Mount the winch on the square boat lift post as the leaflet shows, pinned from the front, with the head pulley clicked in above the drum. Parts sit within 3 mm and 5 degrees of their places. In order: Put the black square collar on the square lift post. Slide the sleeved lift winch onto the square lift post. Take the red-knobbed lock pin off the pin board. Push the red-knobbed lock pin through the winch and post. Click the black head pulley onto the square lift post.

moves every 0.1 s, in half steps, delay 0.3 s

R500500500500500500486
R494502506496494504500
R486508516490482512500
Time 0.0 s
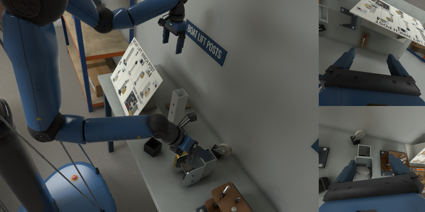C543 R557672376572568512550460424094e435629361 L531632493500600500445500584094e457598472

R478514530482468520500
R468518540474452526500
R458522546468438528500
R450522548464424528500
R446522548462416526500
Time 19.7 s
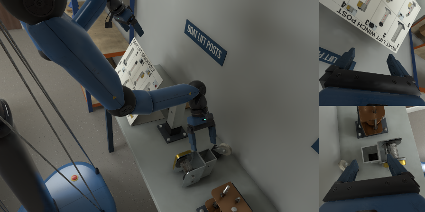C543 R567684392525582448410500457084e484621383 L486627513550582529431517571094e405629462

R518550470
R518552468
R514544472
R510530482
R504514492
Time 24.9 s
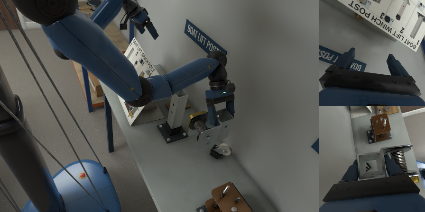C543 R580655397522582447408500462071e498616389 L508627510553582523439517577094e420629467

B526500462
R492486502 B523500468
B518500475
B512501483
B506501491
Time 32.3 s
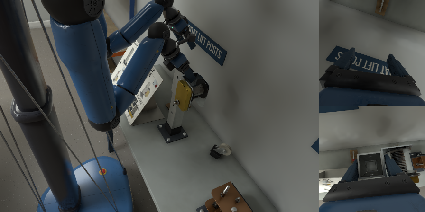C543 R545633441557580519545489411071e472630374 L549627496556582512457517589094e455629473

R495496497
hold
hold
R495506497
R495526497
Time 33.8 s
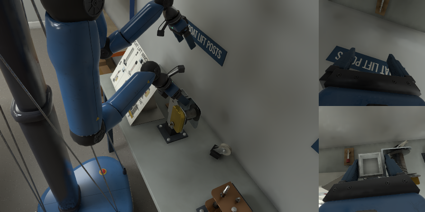C543 R545667441565572524545488412071e463630360 L549627496556582512457517589094e455629473

R494534496
R497526497501502502512
R497512497
hold
hold
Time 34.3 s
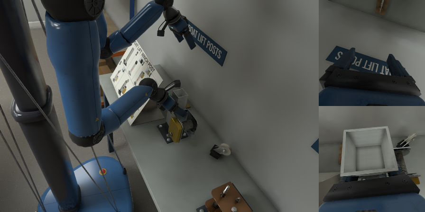C543 R545682441567570525545488412071e463630359 L549627496556582512457517589094e455629473

hold
hold
hold
hold
R485486494 L499520496498500507460
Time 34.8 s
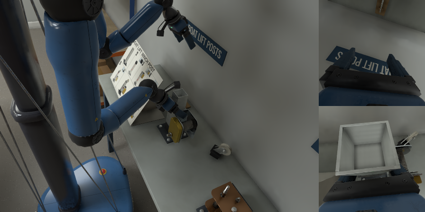C543 R545683441566570525545489411083e463630360 L548627496556582512457517589094e455629473

R473472490 L500546494496500514460
R466464486 L501572489495502523460
R458460480500498500500 L499592485493502530500
R446460465504486507500 L499604484492502534460
R442468445508480512500 L498610482490504535472
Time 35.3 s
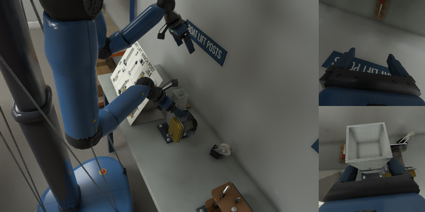C543 R541679439566571525545489411083e462630357 L548634495550586510456515588094e455629473

R452490419503496516500 L498610482490504535500
R466514397495516516500 L496610482493504536500
R477536392484526509500 L494610483492504534500
R483552396477528501500 L495610485492504532500
R487562401477522495500 L495608485493504530500
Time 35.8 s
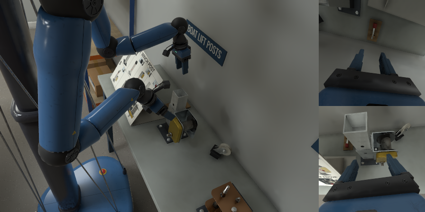C543 R527673424558576530550496414083e451626341 L548665490519598501455508589046e460627474

R485566404478516490500 L494602487494504527500
R480564406476510491500 L490588489495502518500
R474562408477506493500 L491570490497502509500
R472558414477502495500 L492548494
R471550425478496497500 L495528497500500500500
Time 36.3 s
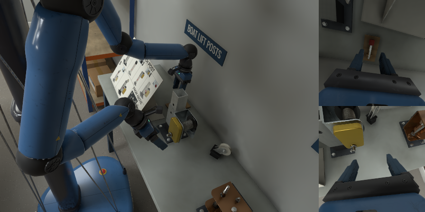C543 R522688396563578502532477408083e444621331 L547695487490599495457500590046e474623475

R476536447482496497500 L497514499
R482524464487498500500
R492510482492498501500
R498502494
hold
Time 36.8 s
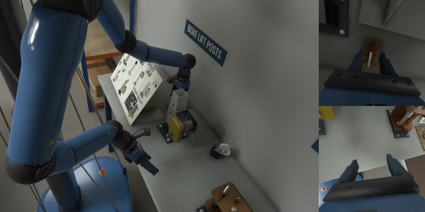C543 R515702376566574488531459414083e442617324 L545705485487599494458500591046e479620476

hold
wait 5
R501500504
hold
hold
R500500500
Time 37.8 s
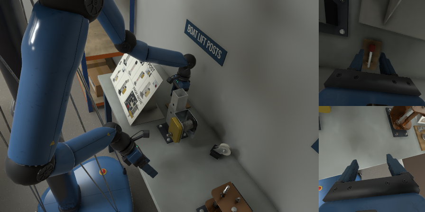C543 R515703374566574487532457416083e442617323 L546705485487599494458500591046e478621476

hold
L500502500
L498516501
L497532499
L497542497
L495546497
L496538499
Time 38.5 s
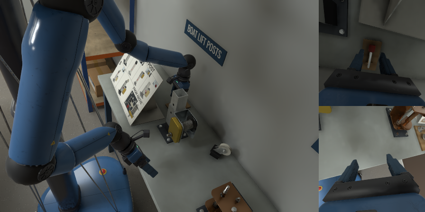C543 R515703375566574487532457416083e443617323 L545706485487599494458500591046e479620476

L497524499
L499510498
hold
L498500501
L498500501500500500460
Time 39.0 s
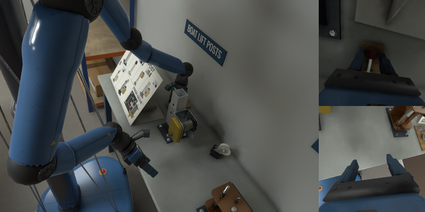C543 R515703375566574487532457416083e443617323 L544717485487599494458500591046e484617477

L500500500500500500460
L500502500500500500460
hold
L500500500500500500460
L500498500500500500471
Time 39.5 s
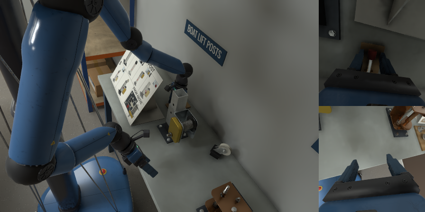C543 R515703375566574487532457416083e443617323 L544717485487599494458500591046e485617477

hold
hold
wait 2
L500480500
L501456497
L503436491
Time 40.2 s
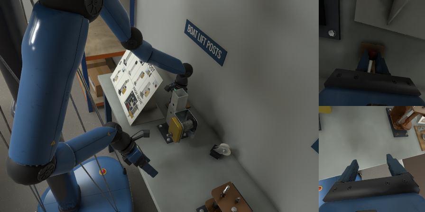C543 R515703375566574487532457416083e443617323 L544717485487599494458500591023e485617477

L510424480497498499500
L524420458493496498500
L534420438489494499500
L542424423489492499500
L543430419489490499500
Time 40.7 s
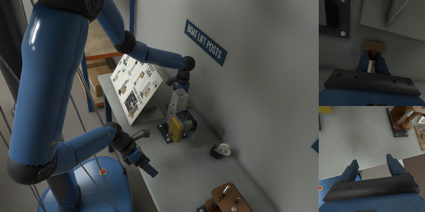C543 R515703375566574487532457416083e443617323 L545705482488599493457501590023e477621475

L544432416487486498500
L543434414487482498500
L540436411487478498500
L535438408484476497500
L526440405484476497500
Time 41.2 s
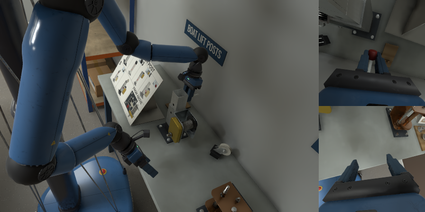C543 R515703375566574487532457416083e443617323 L556684462491598482449511585023e482619470

L512442403485478499500
L486446406484486501500
L455452409484496501500
L428464423486504502500
L410474437489512504500
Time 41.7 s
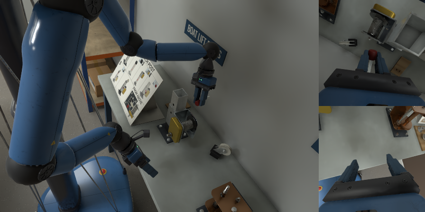C543 R515703375566574487532457416083e443617323 L564667436498595468432522570023e486617463

L399486449491518505500
L393498462496520506500
L389512475498518507500
L391526488501516508500
L396544503505512509500
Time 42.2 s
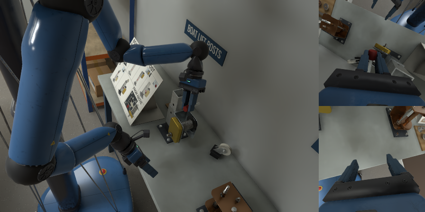C543 R515703375566574487532457416083e443617323 L544658416494591458435529571023e473623460

L404560517511506507500
L420576524513506506500
L435588528515510506500
L450598527518518503500
L461604523517524501500
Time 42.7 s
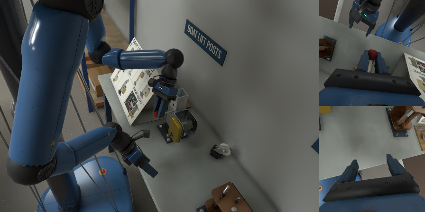C543 R515703375566574487532457416083e443617323 L515667414483591463443522579023e452629464

L471606520518532498500
L477604518517538494500
L483592514513536494500
L491578511511530494500
L496556506508520498500
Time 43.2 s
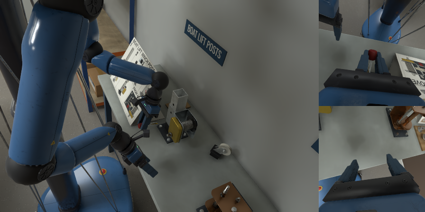C543 R515703375566574487532457416083e443617323 L502695420476595482459507591023e445630466

L499536503
L502522499
L500516500
hold
hold
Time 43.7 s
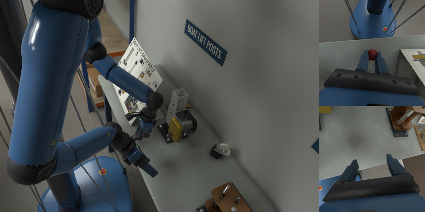C543 R515703375566574487532457416083e443617323 L499715423476597496482500598023e449629463

L500500500
hold
hold
hold
hold
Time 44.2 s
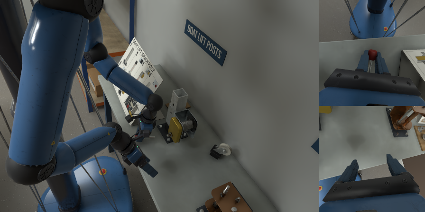C543 R515703375566574487532457416083e443617323 L499717423476597496481500598023e449629462

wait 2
L498500501
L498504501
L498506501499502498500
L498506501
L498508501
L500510500
L500508500
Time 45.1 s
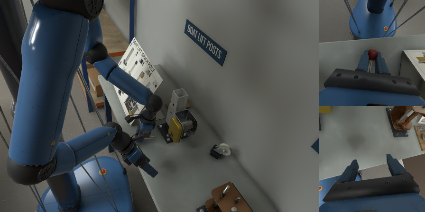C543 R515703375566574487532457416083e443617323 L499718423477597495482500598023e449629462

L500506500
hold
hold
L500502500500500500513
hold
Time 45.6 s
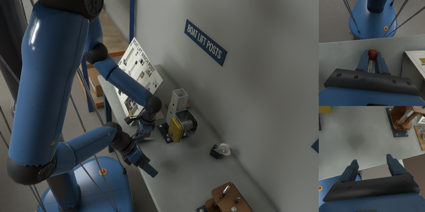C543 R515703375566574487532457416083e443617323 L499720423477597496482500598023e450629462

L500500500
hold
L500498500
R500496500 L502494499
R502478499503500501500 L504480501
R502460499506498504500 L509464501
R499456498503500501500 L509446503494494500500
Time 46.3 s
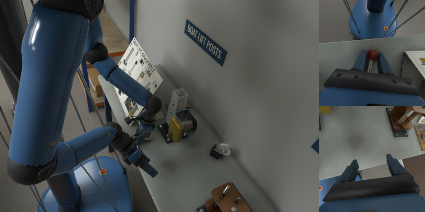C543 R515703375566574487532457416083e443617323 L499720423477597496482500598036e450629462

R498460501497502497500 L501434510487488500500
R498476501 L475434525480484498500
R498492501497500499500 L445444539478486497500
L421464562491508499500
L411486582509530503500
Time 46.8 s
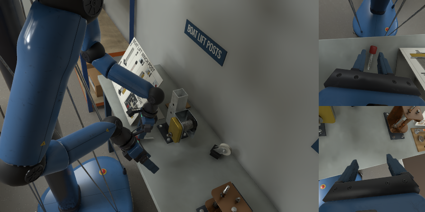C543 R515694375565575488532458415083e439614321 L501708424477597490478505597036e445630465

R500500500 L417502595524536509500
R502500499 L426512602533532512500
L431518609536528513500
L436518612539526515500
L440516606539522515500
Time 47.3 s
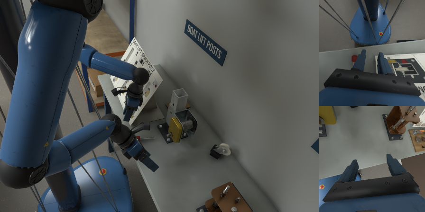C543 R515693375566574487532457415083e441614320 L481700442475596492489506599036e423629475

L446514598536518513500
L460510576528512510500
L474506550521508506500
L485504526511506503500
hold
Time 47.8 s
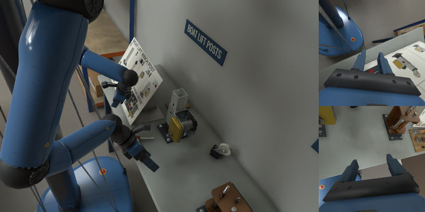C543 R515693375566574487532457415083e441614320 L464704471465589530513473595036e413626477

hold
hold
B500500501
B499503509
B496509524
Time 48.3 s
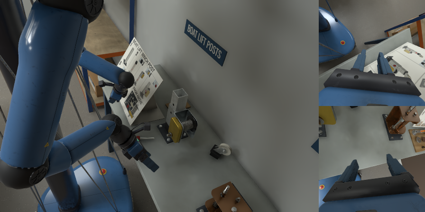C543 R515693375566574487532457415083e441614320 L461705478464585540517464592036e411626477

B493515540
B491519552
B490522561
B489524566
B489524565
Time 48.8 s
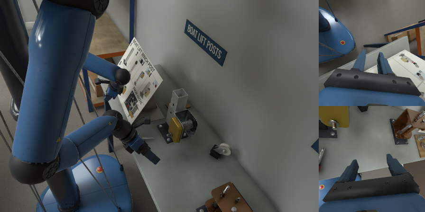C543 R515693386567574493539457419083e444614324 L452705484461584537509464593036e404626479

B490521560
B492517550
B494512536
B497507519
hold
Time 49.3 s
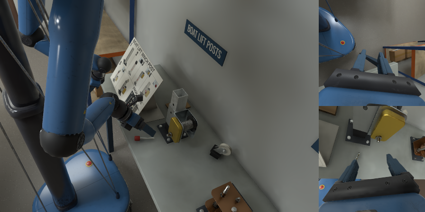C543 R509692417567574509557457430083e456614339 L424706497454585526487465593036e379626480

L504498498
hold
hold
hold
hold
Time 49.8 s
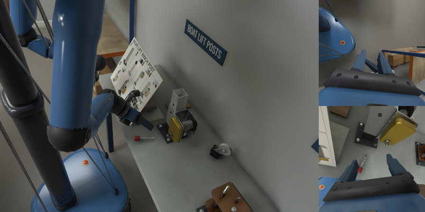C543 R507693423566574512561457433083e458614344 L418705498452585524482464592036e372626479

R490504499505508508463
R480512497513516521500
R470516494522528531500
R460520495528540536500
R452520497528548536500
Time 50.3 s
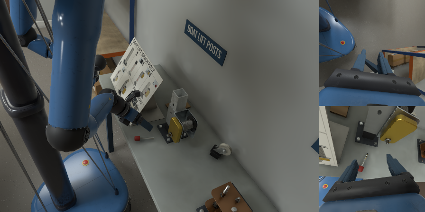C543 R505693422563577512560462429083e458614344 L418705498452585524482464592036e372626479

R450518497526550534500
R458516499519542523500
R468516500511532511500
R480518501504520500500
R492520503498510494500
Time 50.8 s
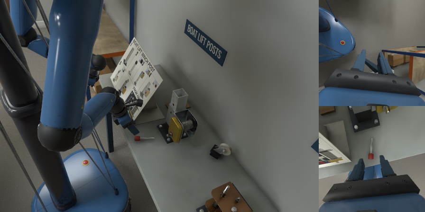C543 R494699421541590512531498405046e453613343 L418705498452585524482464592036e372626479

R502520504
R508518503498502498500
R506510500
R500504500500500500500
hold
